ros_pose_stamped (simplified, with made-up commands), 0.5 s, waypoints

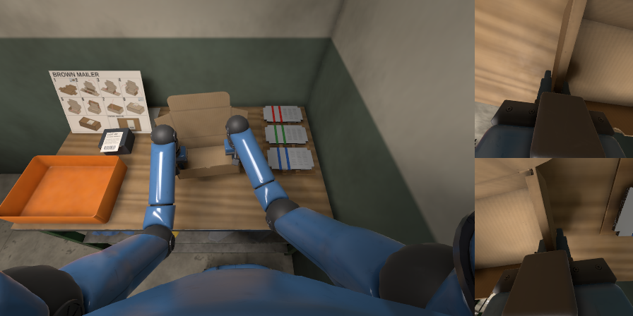R 585 -26 905, 9 1 -100, 8 -100 0, 13. L 551 214 908, 8 2 -100, 8 -100 -2, 13. Base. Head -3 56. Camera 104 -6 1625, 56 -3 -83, -5 -100 0
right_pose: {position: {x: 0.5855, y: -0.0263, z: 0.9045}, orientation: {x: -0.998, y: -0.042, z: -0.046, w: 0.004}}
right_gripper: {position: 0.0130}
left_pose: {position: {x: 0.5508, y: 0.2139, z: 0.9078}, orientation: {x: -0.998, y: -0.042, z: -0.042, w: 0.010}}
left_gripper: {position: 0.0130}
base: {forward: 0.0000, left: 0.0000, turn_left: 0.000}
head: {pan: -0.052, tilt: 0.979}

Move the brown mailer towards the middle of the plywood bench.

right_pose: {position: {x: 0.5851, y: -0.0267, z: 0.9068}, orientation: {x: -0.998, y: -0.041, z: -0.049, w: -0.001}}
right_gripper: {position: 0.0034}
left_pose: {position: {x: 0.5486, y: 0.2171, z: 0.9085}, orientation: {x: -0.998, y: -0.041, z: -0.043, w: 0.013}}
left_gripper: {position: 0.0034}
base: {forward: 0.0135, left: -0.0087, turn_left: -0.003}
